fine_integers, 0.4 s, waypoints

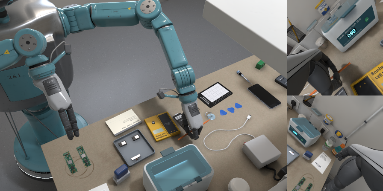R 565 51 254, 0 0 -100, 100 0 0, 96, tips 15 -12 123, 21 106 124, 4 106 125. L 664 436 30, 1 0 -100, -100 4 -1, 0, tips 18 -38 106, 19 -53 108, 6 -45 63. Camera 1069 -4 846, -59 35 -73, 50 86 1
56480,5096,25378,22217,22210,-4,9600,1500,-1199,12308,2123,10561,12426,403,10631,12534,66435,43602,2957,-21712,22635,-86,0,1849,-3778,10628,1914,-5271,10803,641,-4533,6333

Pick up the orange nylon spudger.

56492,5101,25337,22215,22212,-18,9600,1500,-1198,12308,2123,10560,12426,403,10630,12534,66281,43176,3313,-21932,22663,-424,0,2066,-5708,9291,2301,-3477,9451,640,-4512,6385
